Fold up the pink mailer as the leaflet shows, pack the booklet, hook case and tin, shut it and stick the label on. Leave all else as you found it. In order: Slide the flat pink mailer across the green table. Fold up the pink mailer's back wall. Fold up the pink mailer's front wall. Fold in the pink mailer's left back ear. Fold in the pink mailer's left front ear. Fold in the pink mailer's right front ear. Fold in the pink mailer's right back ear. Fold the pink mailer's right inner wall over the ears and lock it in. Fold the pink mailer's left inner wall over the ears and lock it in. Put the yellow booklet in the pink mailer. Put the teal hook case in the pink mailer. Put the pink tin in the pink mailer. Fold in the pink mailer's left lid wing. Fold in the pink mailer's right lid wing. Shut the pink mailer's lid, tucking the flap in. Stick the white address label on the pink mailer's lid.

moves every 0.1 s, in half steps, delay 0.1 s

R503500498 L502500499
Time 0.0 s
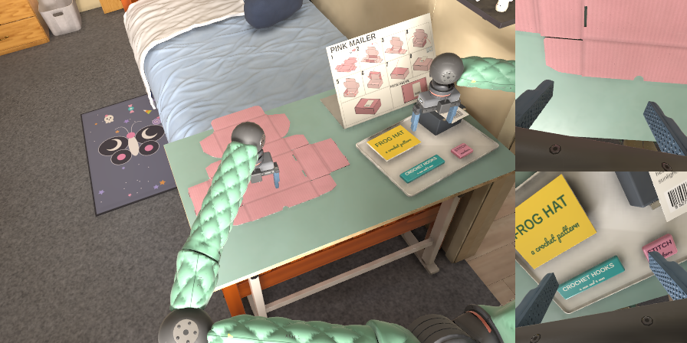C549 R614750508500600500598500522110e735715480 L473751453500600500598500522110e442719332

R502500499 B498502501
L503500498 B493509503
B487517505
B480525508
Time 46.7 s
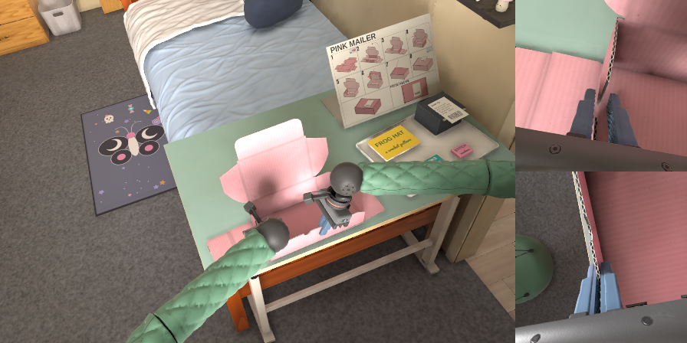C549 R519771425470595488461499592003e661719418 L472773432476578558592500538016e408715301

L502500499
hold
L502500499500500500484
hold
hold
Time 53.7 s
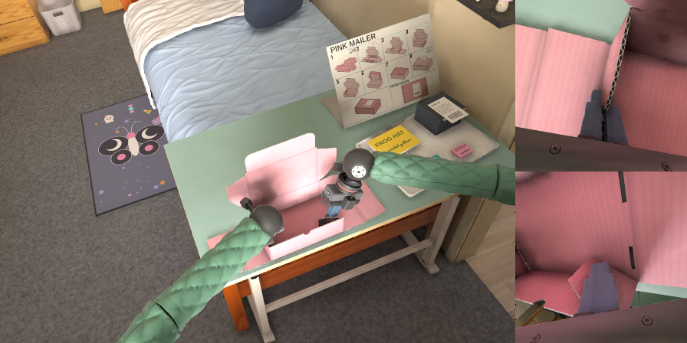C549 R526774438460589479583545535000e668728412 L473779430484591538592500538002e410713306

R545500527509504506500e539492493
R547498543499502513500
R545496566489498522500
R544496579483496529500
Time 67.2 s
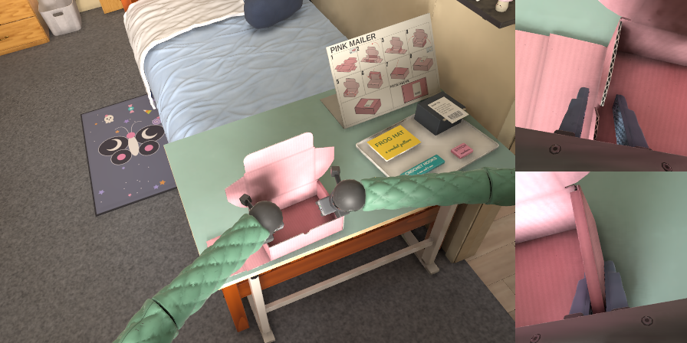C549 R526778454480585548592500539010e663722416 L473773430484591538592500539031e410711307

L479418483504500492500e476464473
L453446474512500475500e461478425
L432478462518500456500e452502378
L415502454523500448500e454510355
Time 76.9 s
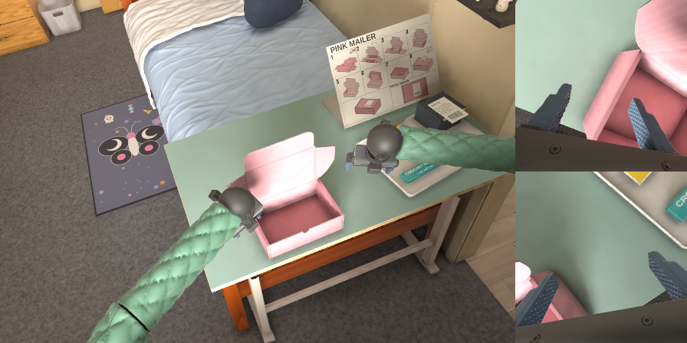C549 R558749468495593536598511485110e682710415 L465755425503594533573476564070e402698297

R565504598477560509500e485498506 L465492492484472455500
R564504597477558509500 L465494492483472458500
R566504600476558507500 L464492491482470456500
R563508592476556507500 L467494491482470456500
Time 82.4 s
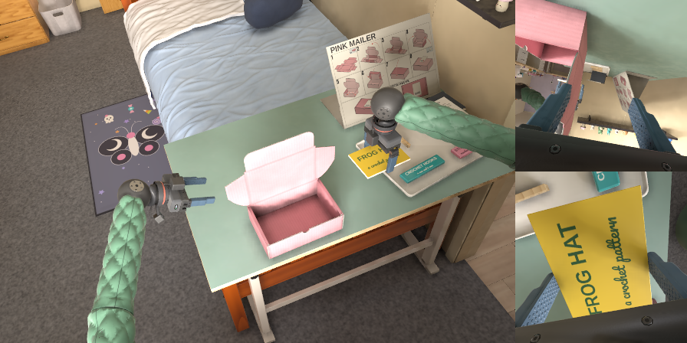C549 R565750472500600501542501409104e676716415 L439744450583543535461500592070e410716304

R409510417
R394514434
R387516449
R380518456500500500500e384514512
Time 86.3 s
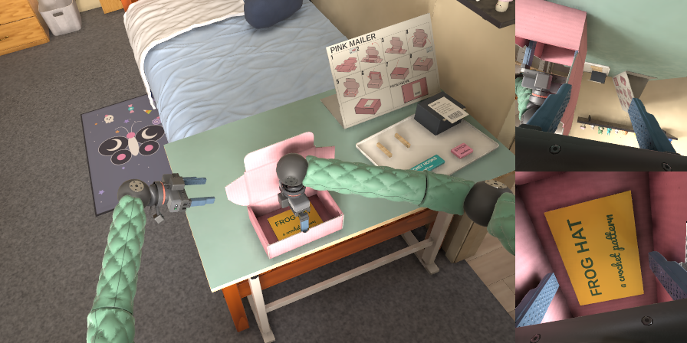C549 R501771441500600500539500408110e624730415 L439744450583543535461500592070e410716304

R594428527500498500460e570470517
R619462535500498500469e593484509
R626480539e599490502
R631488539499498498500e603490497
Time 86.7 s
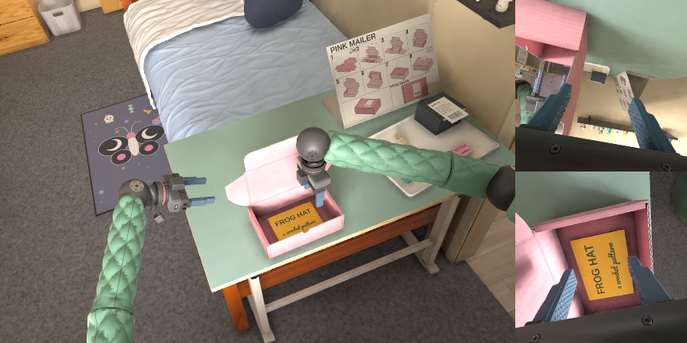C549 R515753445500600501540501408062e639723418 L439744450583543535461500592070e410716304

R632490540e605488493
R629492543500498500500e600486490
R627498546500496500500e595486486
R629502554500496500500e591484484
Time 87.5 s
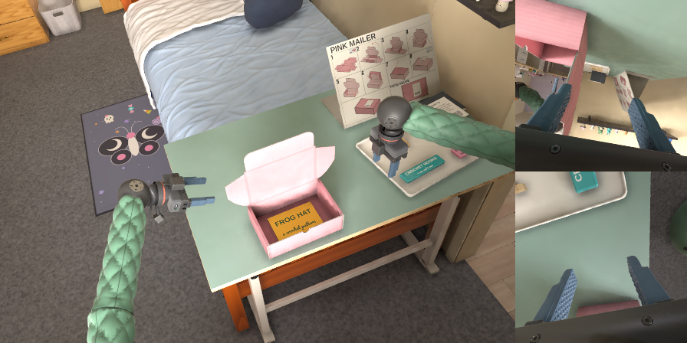C549 R572750468500600500545500411062e684716412 L439744450583543535461500592070e410715304

R616516559500494500500
R607536553
R592554546502498499500
R569560533502498499500
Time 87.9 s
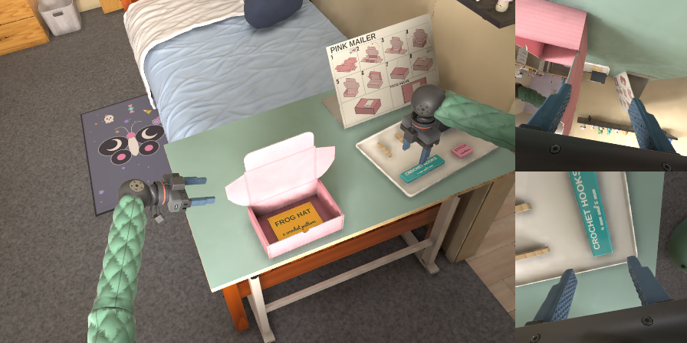C549 R597755481500600499548500413062e699714406 L439744450583543535461500592070e410716304

R544550521e507506493
R521530510
hold
R499500498
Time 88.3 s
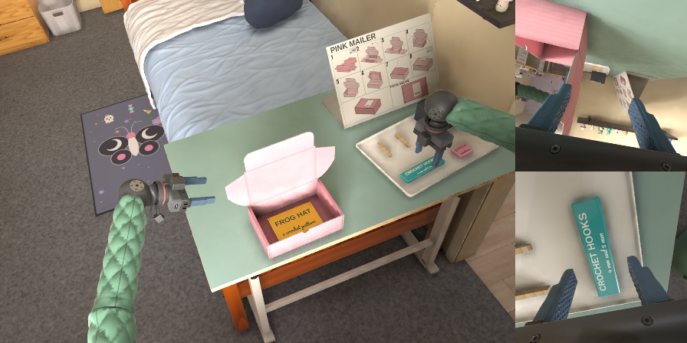C549 R608765486500600500549500413062e704715403 L439744450583543535461500592070e410715304

R501500497
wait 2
R499500498
R496498498
hold
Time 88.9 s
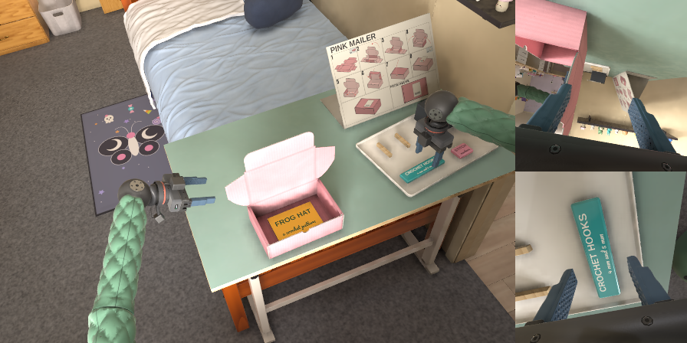C549 R608766486500600500549500413062e704715403 L439744450583543535461500592070e410715304

hold
hold
R501522497
R499544498
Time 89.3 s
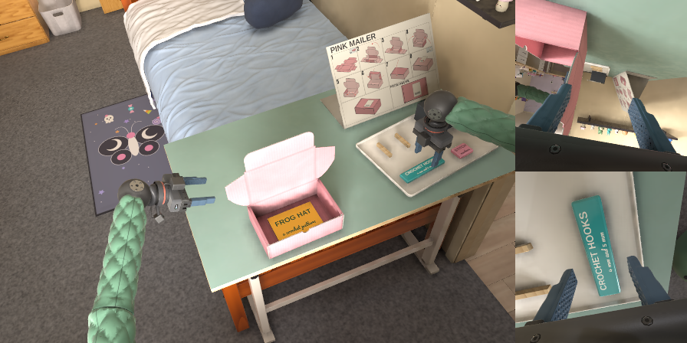C549 R607765486500600500549500413062e703715403 L439744450583543535461500592070e410715304

R499552498
R500544500
R501540497
R501532497
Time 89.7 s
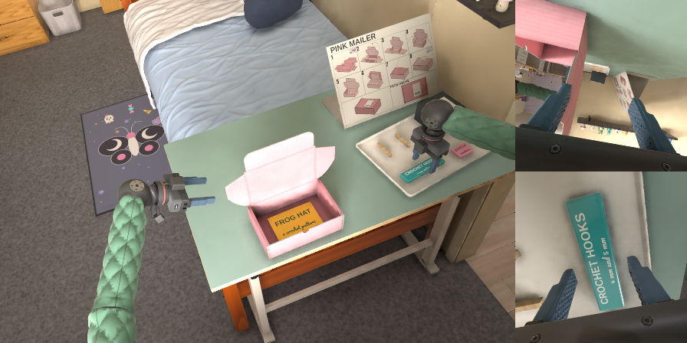C549 R607775487500600500549500413062e702719403 L439744450583543535461500592070e410715304

R502520499
hold
hold
R499500496500498500469
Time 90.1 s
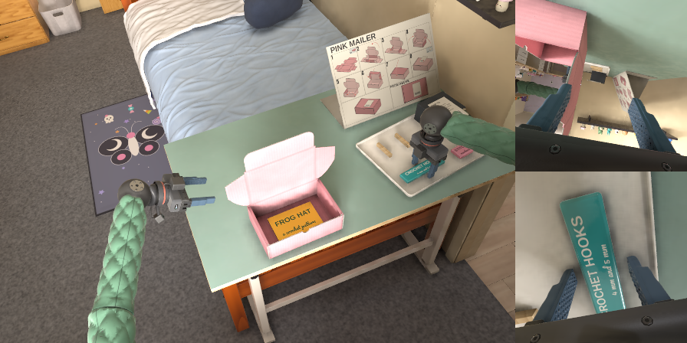C549 R607779487500600500549500413062e702721402 L439744450583543535461500592070e410715304

hold
hold
hold
hold
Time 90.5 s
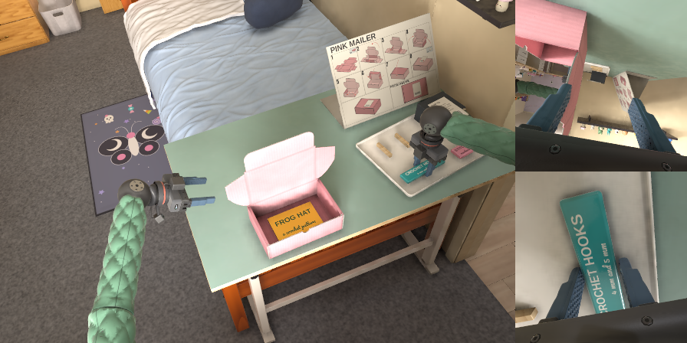C549 R607779486500600500550500413039e702721402 L439744450583543535461500592070e410715304

hold
hold
R500502500501500502490
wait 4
R501474497
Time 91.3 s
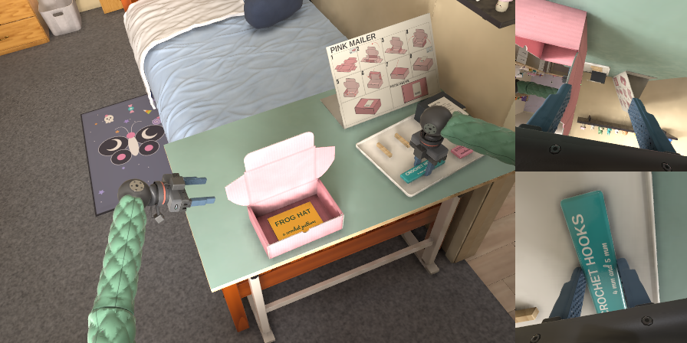C549 R607779487500600500550500413039e702721402 L439744450583543535461500592070e410715304

R501442497e495478513
R502410499e495466518
R497392495e492462520
R474396484500502500500
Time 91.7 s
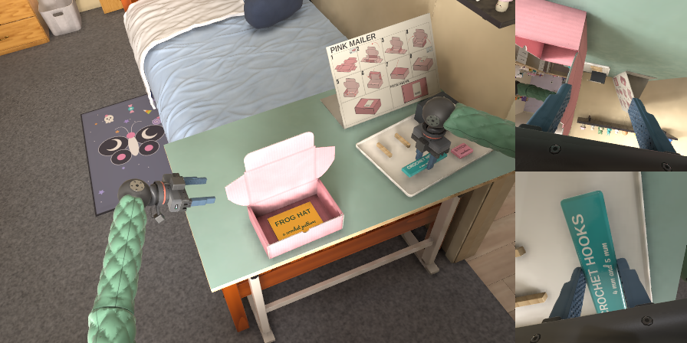C549 R607771487500600501550501413039e703716403 L439744450583543535461500592070e410716304

R447412469499504498500
R418452452497506499500
R402482442498506501500
R394500437500506500500e432522525
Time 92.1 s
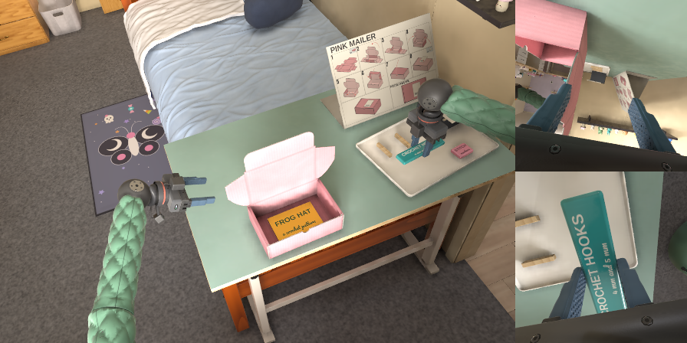C549 R596750480500600500548500412039e699712407 L439744450583543535461500592070e410716304

R394500437500506500500e428518525
R391500434500506500500e425518525
R395500436500508500500
R395500439500506500500
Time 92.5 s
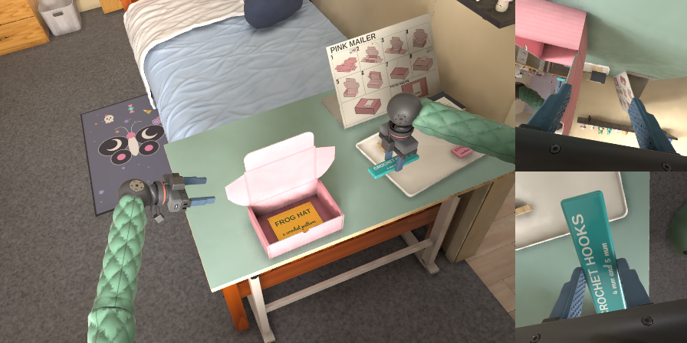C549 R573750467500600500543500410039e685716412 L439744450583543535461500592070e410716304

R391502437500506500500
R392506438e406518519
R393508440e406514516
R392506441e401516512
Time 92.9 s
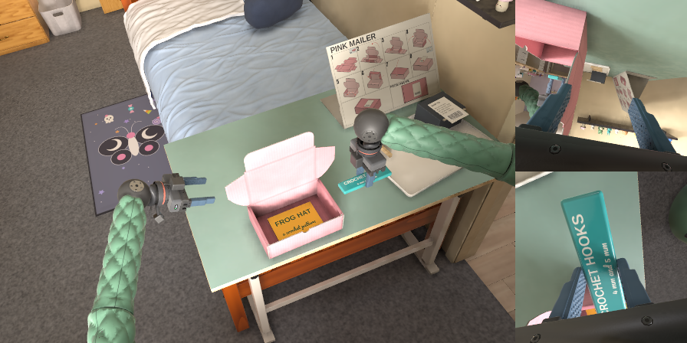C549 R550751454501600500539500408039e668721416 L439744450583543535461500592070e410716304

R394506442e401518508
R395506443e397514505
R395510443e396514501
R396524448499502503500e399518494
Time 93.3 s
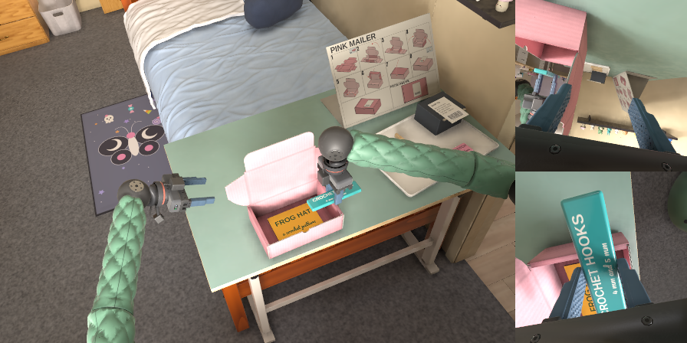C549 R526752442501600500539500408039e647724418 L439744450583543535461500592070e410716304

R407544457e410522489
R433562473501500502500
R463574489
R486570497
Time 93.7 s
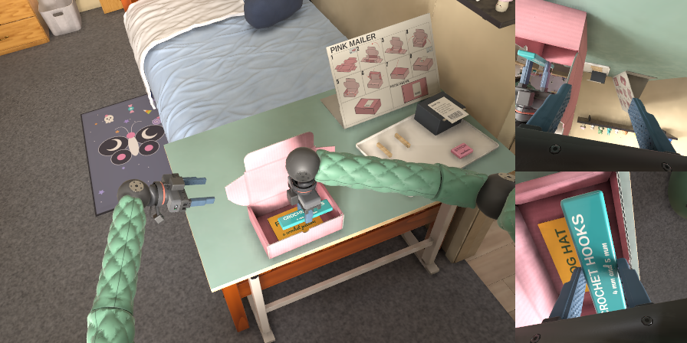C549 R506761433500600500539500408039e630728416 L439744450583543535461500592070e410716304

R497560499
R500554500
R502548499500500500510e493514493
R502526499500500500509
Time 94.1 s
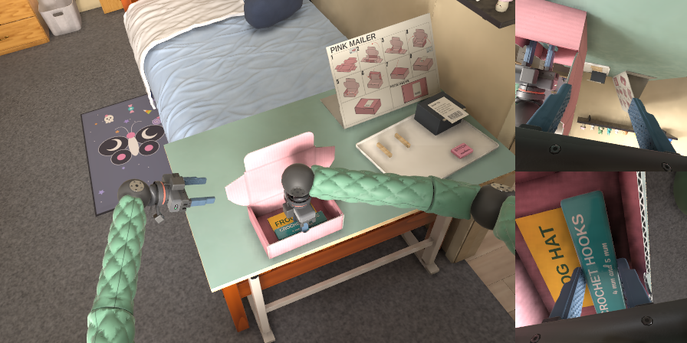C549 R504773433500600500539500408039e628735412 L439744450583543535461500592070e410715304

hold
hold
hold
hold
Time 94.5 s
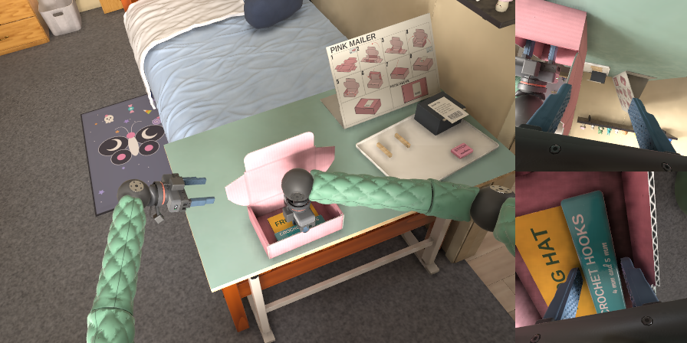C549 R504778433500600500539500408048e628735412 L439744450583543535461500592070e410716304

hold
hold
R504502499
hold
R504500499
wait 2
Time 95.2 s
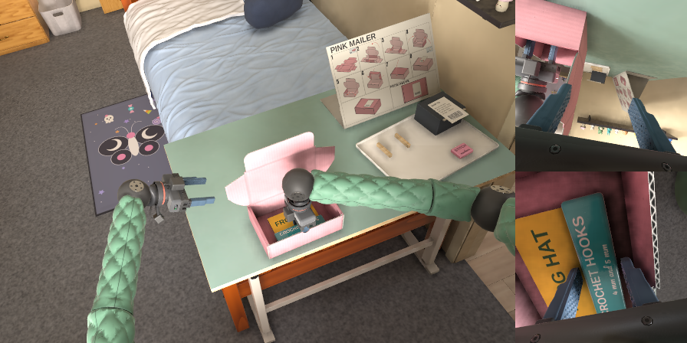C549 R504778433500600500539500408048e629735412 L439744450583543535461500592070e410716304

R503472498
R504442499
R509410503
R520400508500500500519e502454520
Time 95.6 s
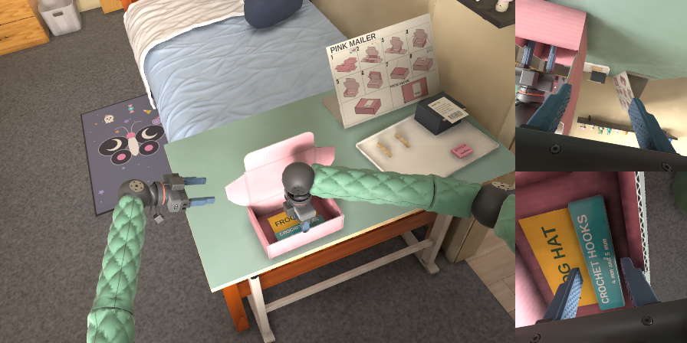C549 R505769433500600500539500408048e628733413 L439744450583543535461500592070e410716304

R553414524e532456522
R586438540500498500500e565468516
R607468550e583480508
R613480555500498500500e590482504
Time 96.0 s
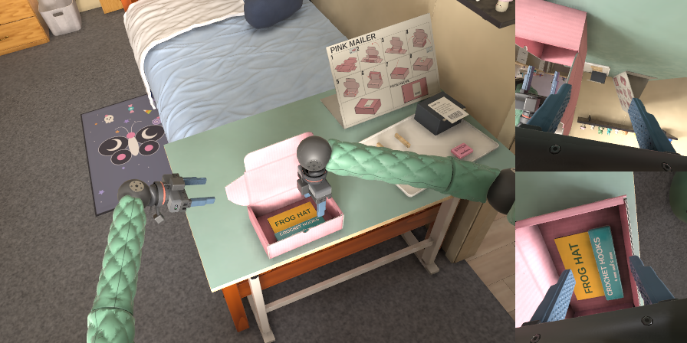C549 R518753440500600500540500408067e637725417 L439744450583543535461500592070e410716304

R619488557e592484500
R614490553500498500500e589486495
R613490555e585482493
R616494556499498498500e583482489
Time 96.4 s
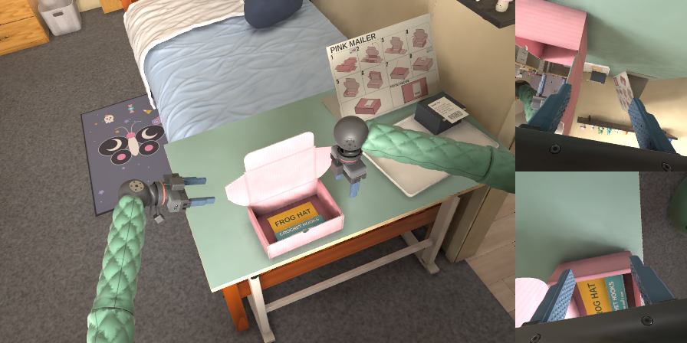C549 R542750452499600500541501409067e659721417 L439744450583543535461500592070e410716304

R617500558499496498500e580484486
R613502555500496500500e575482485
R615504554500496500500
R615506554500496500500
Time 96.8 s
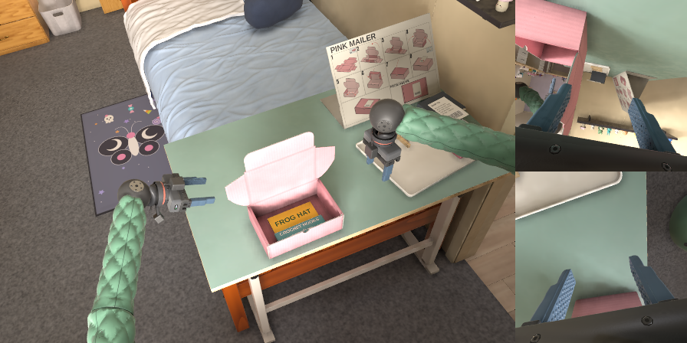C549 R567749464500600500543500410067e678717414 L439744450583543535461500592070e410716304

R615508554
R616506556500496500500
R617504558e555478481
R613504555500496500500e549476483
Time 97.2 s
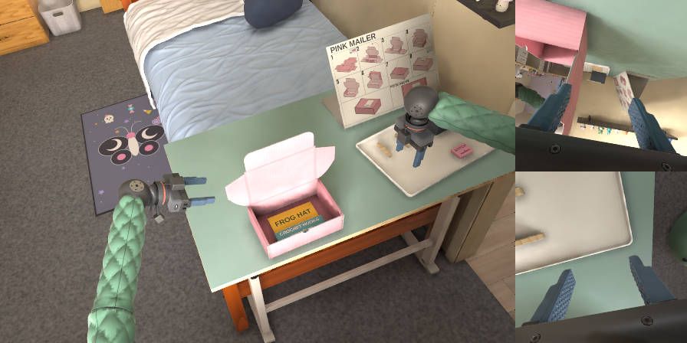C549 R591751477500600500546500411067e695714408 L439744450583543535461500592070e410716304

R616504556e544480482
R614508553502496499500e536488482
R613512555502496499500e532490483
R611522555e525490487
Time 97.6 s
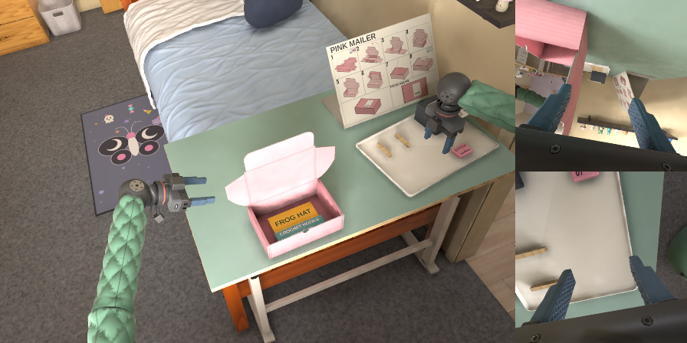C549 R616752489500600500548500412067e707710403 L439744450583543535461500592070e410715304

R598538547500498500500
R586552540
R566550530
R546540522
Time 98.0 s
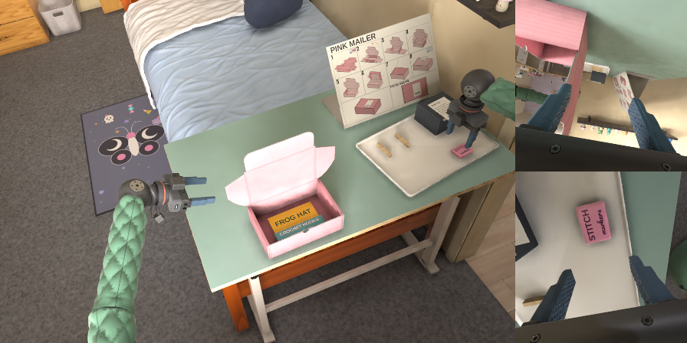C549 R636761500499600499549500413067e713709399 L439744450583543535461500592070e410716304

R523524509
hold
hold
hold
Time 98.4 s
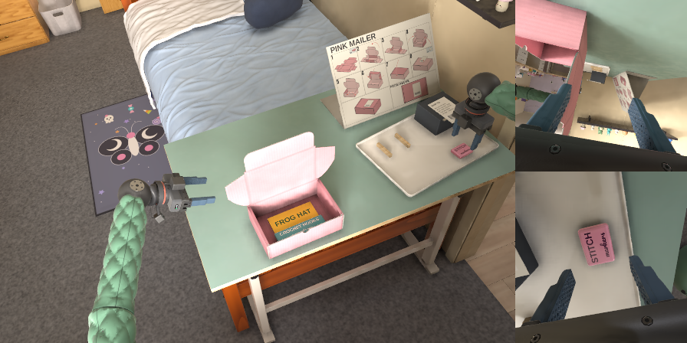C549 R641765502500600500549500413067e715710398 L439744450583543535461500592070e410716304

hold
hold
R496498498
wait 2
R498500497
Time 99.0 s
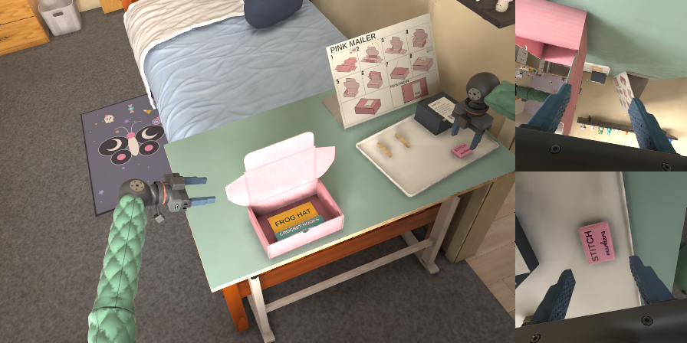C549 R640765502500600500549500413067e714710398 L439744450583543535461500592070e410716304

hold
hold
R509520503
R518540509
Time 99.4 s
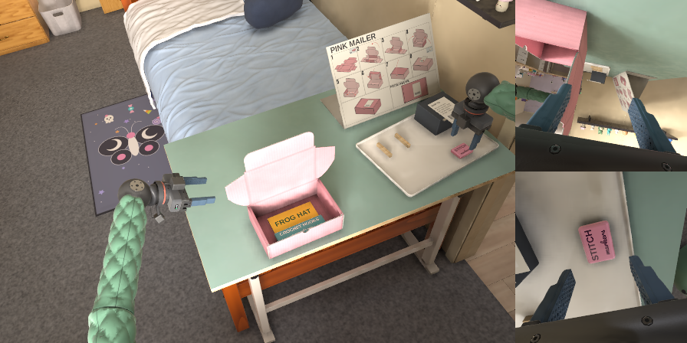C549 R640765502500600500549500413067e714710398 L439744450583543535461500592070e410716304

R516548509
R511544505502498499500
R506540501
R502534499
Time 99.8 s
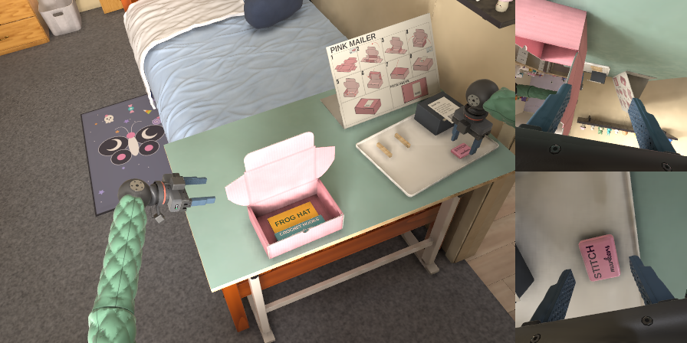C549 R643774504500600500550500413067e713713398 L439744450583543535461500592070e410716304

R501520497e486506507
Re487500509
hold
R499500498500500500469
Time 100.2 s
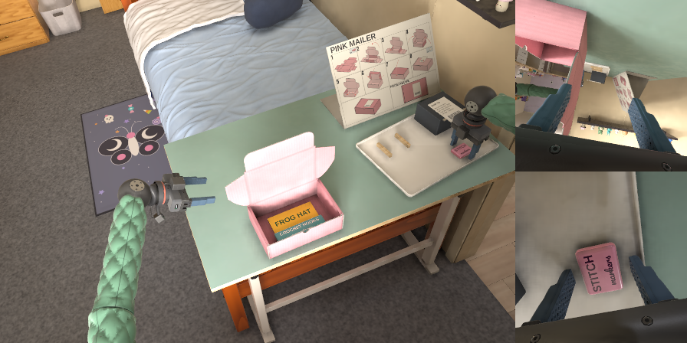C549 R643778504500600500550500413067e713714398 L439744450583543535461500592070e410716304

hold
hold
hold
hold
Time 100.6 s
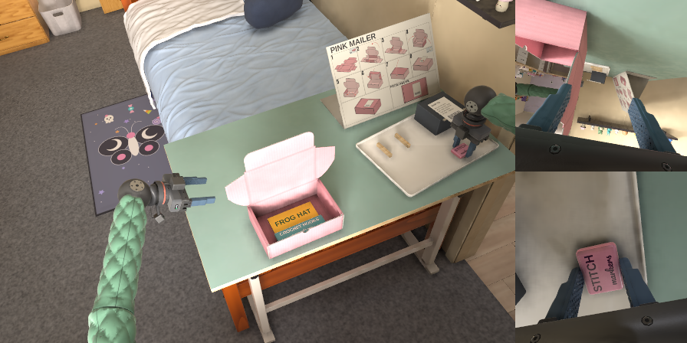C549 R643779504500600500550500413044e713714398 L439744450583543535461500592070e410716304

hold
R501470497
R501438497
R501406497
R493392493500498500500
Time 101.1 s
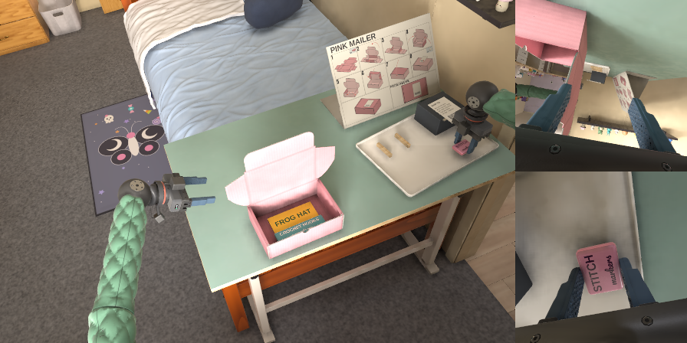C549 R644772504500600500550500413044e714712398 L440744450583543535461500592070e410715304

R465400481500486500500e488470518
R433424463500472500500e479480522
R407458450500460500500e468496524
R392486441498454501500e459508526
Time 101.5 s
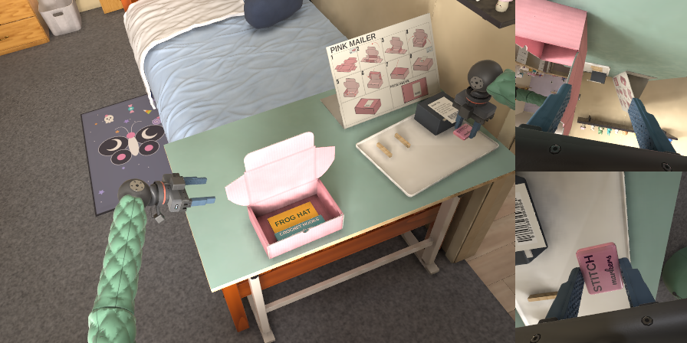C549 R636752500500600501559500419044e714705400 L439744450583543535461500592070e410716304

R388500439498452501500
R386500437500450500500
R389500438500450500500
R388500436500450500500e439512532
